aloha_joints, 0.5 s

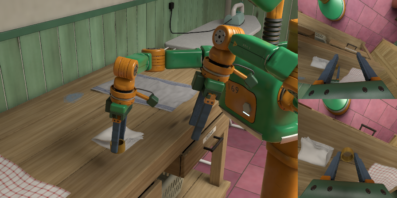R joints 90 20 -78 72 79 -100 89, 451 -109 924, 11 -6 -99, 62 79 2, 41. L joints 128 36 -89 118 115 -88 58, 315 72 1037, 24 -12 -96, 43 90 0, 60. Torso joints 748. Camera 718 715 1451, -37 -83 -41, -92 40 0
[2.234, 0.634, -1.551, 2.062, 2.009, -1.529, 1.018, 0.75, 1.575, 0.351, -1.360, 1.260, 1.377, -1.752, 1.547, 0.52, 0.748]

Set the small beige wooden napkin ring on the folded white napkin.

[2.236, 0.632, -1.550, 2.057, 2.011, -1.533, 1.017, 0.75, 1.568, 0.841, -1.325, 1.734, 1.482, -1.799, 1.537, 0.40, 0.747]
